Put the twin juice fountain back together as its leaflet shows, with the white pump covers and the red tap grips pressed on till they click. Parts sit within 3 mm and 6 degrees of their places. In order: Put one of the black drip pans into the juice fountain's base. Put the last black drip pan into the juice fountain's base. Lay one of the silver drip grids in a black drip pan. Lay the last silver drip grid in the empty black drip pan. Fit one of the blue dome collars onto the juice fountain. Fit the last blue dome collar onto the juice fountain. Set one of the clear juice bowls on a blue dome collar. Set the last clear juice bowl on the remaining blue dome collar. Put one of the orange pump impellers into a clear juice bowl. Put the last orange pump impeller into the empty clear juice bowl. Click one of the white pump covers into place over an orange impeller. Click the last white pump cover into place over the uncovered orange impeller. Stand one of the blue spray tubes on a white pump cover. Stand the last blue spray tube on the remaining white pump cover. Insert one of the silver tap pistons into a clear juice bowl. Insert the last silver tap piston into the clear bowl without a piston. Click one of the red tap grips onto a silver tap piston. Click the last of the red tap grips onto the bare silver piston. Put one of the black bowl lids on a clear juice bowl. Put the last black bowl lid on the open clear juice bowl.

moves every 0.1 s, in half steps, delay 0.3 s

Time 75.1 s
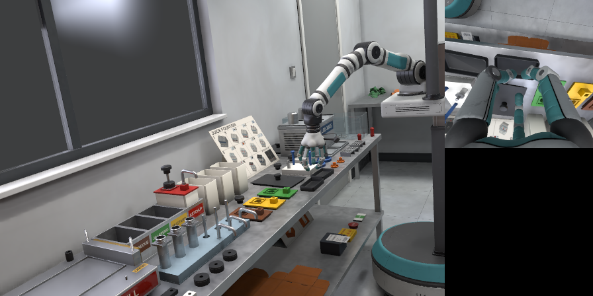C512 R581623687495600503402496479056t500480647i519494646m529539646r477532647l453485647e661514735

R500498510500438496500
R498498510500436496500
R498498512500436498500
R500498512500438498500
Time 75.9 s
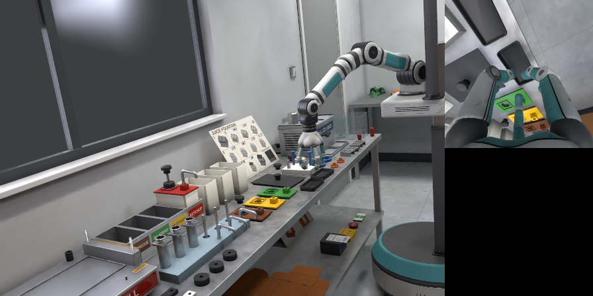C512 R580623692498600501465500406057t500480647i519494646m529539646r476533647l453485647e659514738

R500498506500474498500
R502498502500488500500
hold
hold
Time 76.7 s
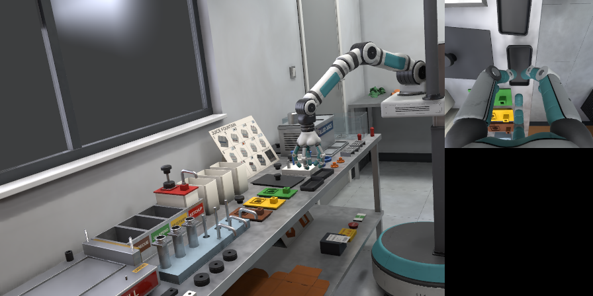C512 R579623694500600500503500400057t500480647i519494646m529539646r476533647l453485647e659514739

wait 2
R504512498
R504530496
R504552498
R502564500
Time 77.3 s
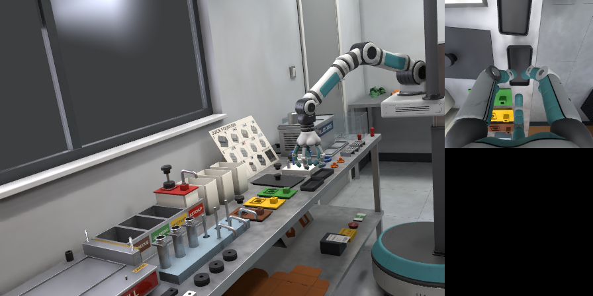C512 R579623694500600500503500400057t500480647i519494646m529539646r476533647l453485647e659514739

R502564500
R502556500
R504542502
R502526502
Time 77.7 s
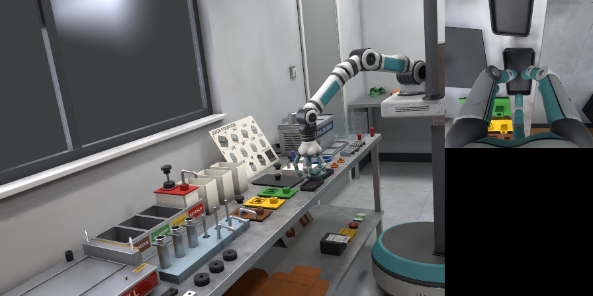C512 R579635693500600500503500400057t500480647i519494646m529539646r476533647l453485647e657521738

R502512500
hold
hold
R504496502
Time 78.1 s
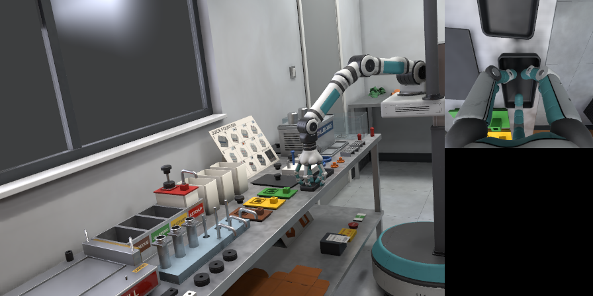C512 R579644693500600500503500400057t500480647i519494646m529539646r476533647l453485647e655528737

hold
hold
Rm493491500l510503500
Rm494493502l510503502
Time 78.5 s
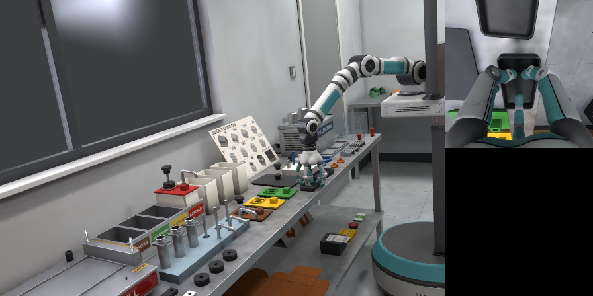C512 R579644693500600500503500400057t500480647i519494646m529539646r476533647l453485647e655528737

Rm494492502l510503502
Rm494492501l511504501
Rm493491500l512505499
Rm492490499l513506498
hold
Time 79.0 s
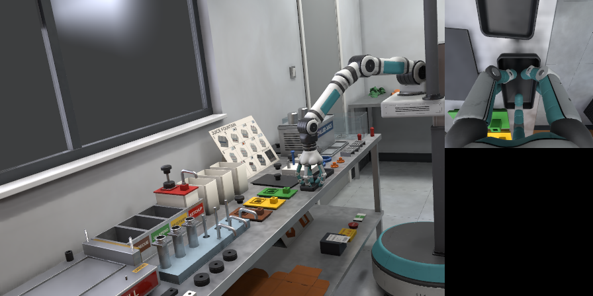C512 R579644693500600500503500400052t500480647i519494646m525534648r476533647l460487648e655528737

Rm491490498
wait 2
R498496494500500500500
R494494486
R492498484
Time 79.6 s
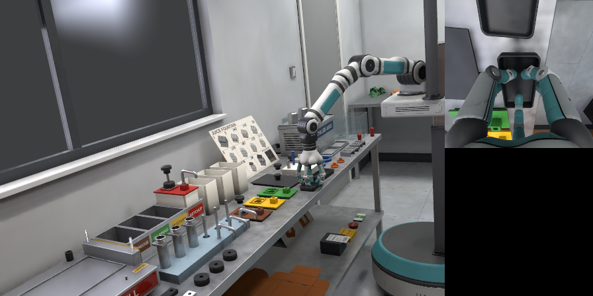C512 R579644693500600500503500400051t500480647i519494646m524532650r476533647l462486650e655528737

R494502488
R498504494
R502502498
hold
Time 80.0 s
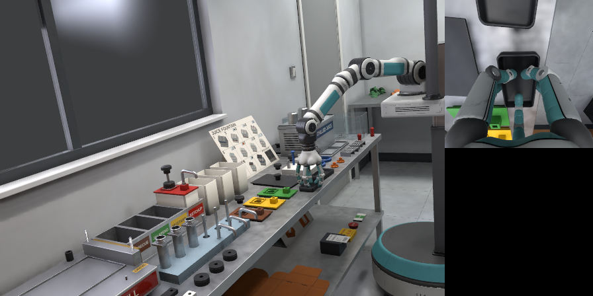C512 R577644690500600500503500400051t500480647i519494646m526531651r476533647l462486650e655531736

hold
Rm506509500l490497500
Rm508512500l487496500
Rm508512500l486496500
Rm504507499l491498499
Rm499500499l500501499
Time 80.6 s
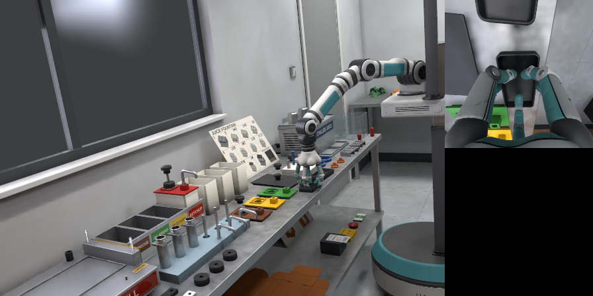C512 R577644690500600500503500400051t500480647i519494646m526530650r476533647l462485650e655532735

Rm496497498l504502498
Rm497498498l504502498
Rm498500498l502502498
Rm499501498
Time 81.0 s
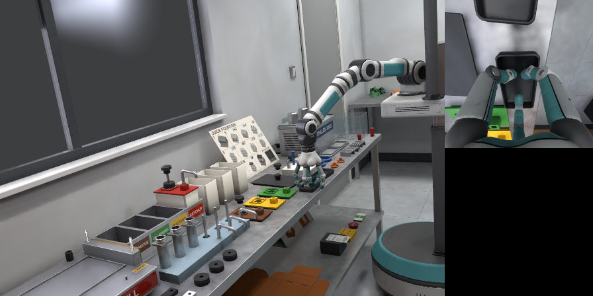C512 R577644690500600500503500400059t500480647i519494646m533541650r476533647l450482650e655533735

hold
hold
R502476502l500500499
R502452502
R504438500500504500500
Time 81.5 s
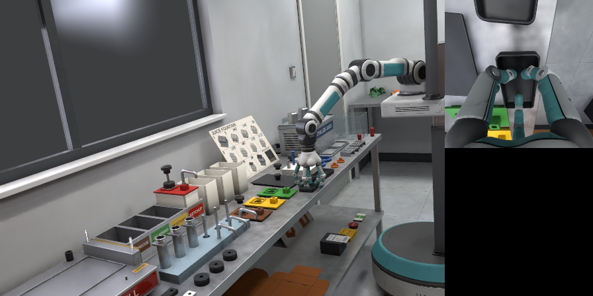C512 R577644690500600500503500400057t500480647i519494646m529539647r476533647l454485647e655533735

R504438500500512500500
R506450498500528502500
R506466496502546502500
R508476492502558502500
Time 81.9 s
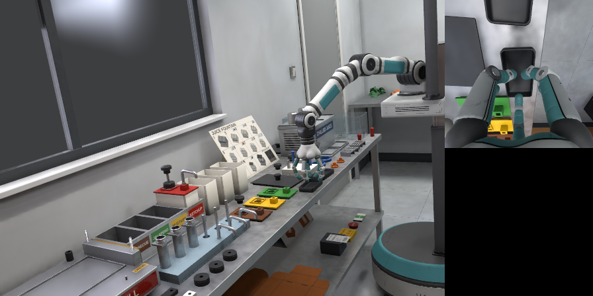C512 R577634690500600500501500400057t500480647i519494646m529539647r476533647l454485646e656527736

R508480492500564502500
R508482494500566502500
R508486494500566504500
R508488494500566504500
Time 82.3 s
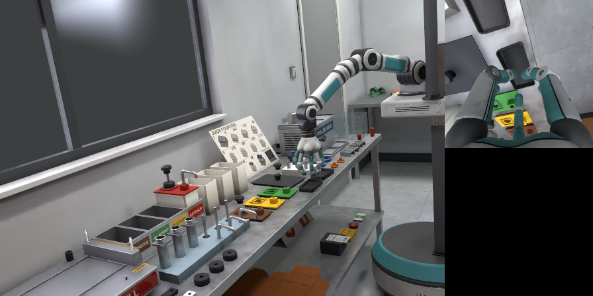C512 R578628688498600501465500406057t500480647i519494646m529539647r476533647l454485646e658521736

R508488492500566504500
R508488492500566504500
R508490492498566504500
R508492494498564504500
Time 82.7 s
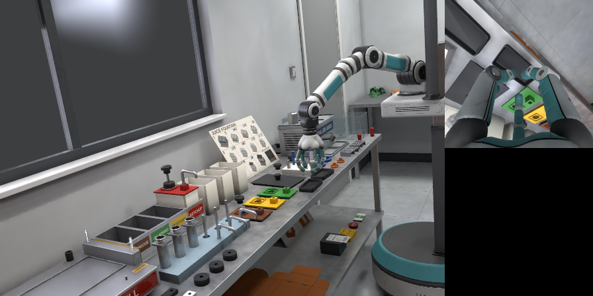C512 R579625687497600502424499435057t500480647i519494646m529539647r476533647l454485646e659518735

R508492496498558504500
R506492496498544504500
R504494498498530502500
R504496500500516502500
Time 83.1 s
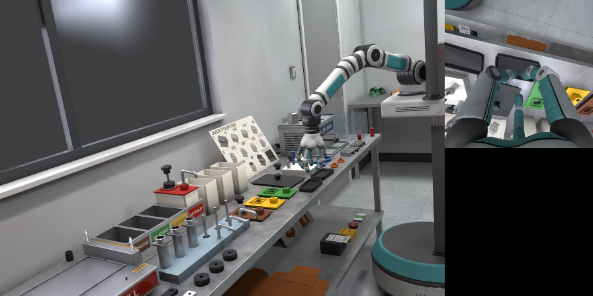C512 R580623685495600503402496478057t500480647i519494646m529539647r476533647l454485646e660517734

hold
hold
hold
Rt500485499i508498499m511516500r505493502l481494500
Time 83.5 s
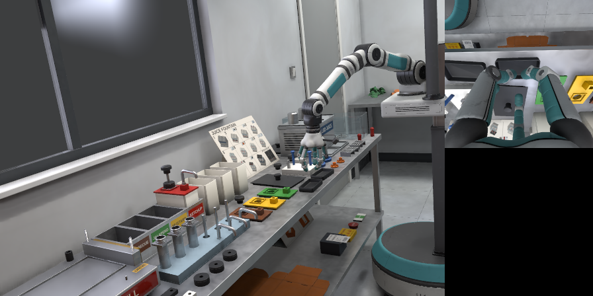C512 R580623684494600504400494498057t500480647i519494646m529539647r476533647l454485646e661516734

Rt500484500
Rt500482500i509497500m512516500r511485494l481494500
Rt500478500i512496501m508512499r511485493l487496499
Rt500478500i513496502m506509500r511485493l491497500
Ri513496501m505507500r510486491l492498500
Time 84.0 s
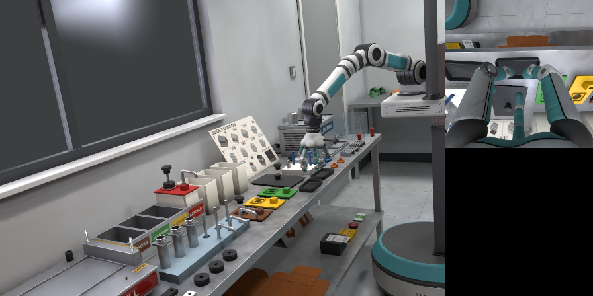C512 R580623684494600504400494497069t500469647i523493646m536549648r479529648l442481647e661516733

Ri513496501m505506500r510487490l494498501
Ri513496500m505506500r509487489l494498500
Ri513496500r509488488l494498500
Ri511496499r508489488
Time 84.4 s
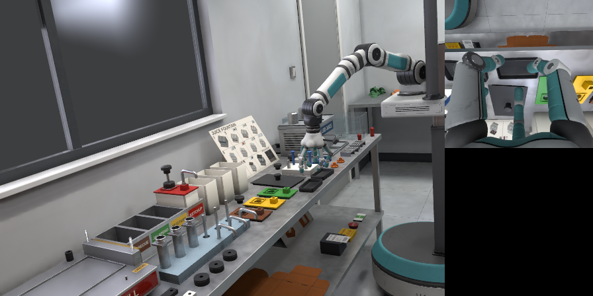C512 R580623684494600504400494497081t500444647i538488647m545562647r493510639l428477647e661516733

Rr507490489
Rr506491490
Rr506492491
Rr505493492
